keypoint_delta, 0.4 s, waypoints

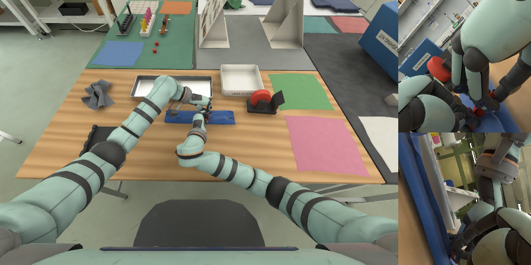R 27 493 348, 43 73 53, -13 -53 84, 0, tips 12 40 102, 19 47 105, 3 50 104. L 35 502 396, 31 95 -1, -95 31 -10, 0, tips 12 -51 98, 18 -37 104, 4 -32 102. Base. Head 0 52. Camera 1348, 0 86 51, 100 0 0

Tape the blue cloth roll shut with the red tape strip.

R500500500504515476496485524t501477502i499508500m500507501 L500501500t503490494i497513493m500503498 B500500500
